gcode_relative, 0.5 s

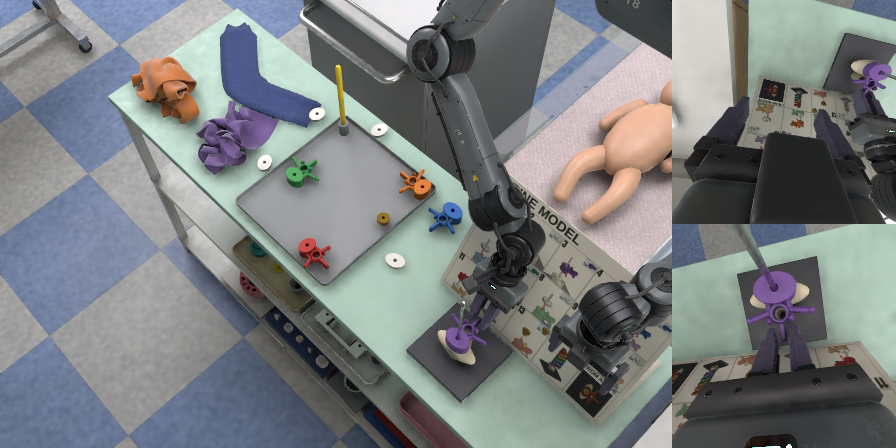R 385 -26 91, 39 0 -92, 0 -100 -1, 19. L 388 182 236, 0 0 -100, 0 -100 0, 94. Base. Camera 949 312 1504, -31 -42 -85, -73 68 -7

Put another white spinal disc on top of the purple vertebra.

T1 G91 G1 X-17.4 Y-54.5 Z24.8 A0.1 B-1.4 C3.2 S58.8
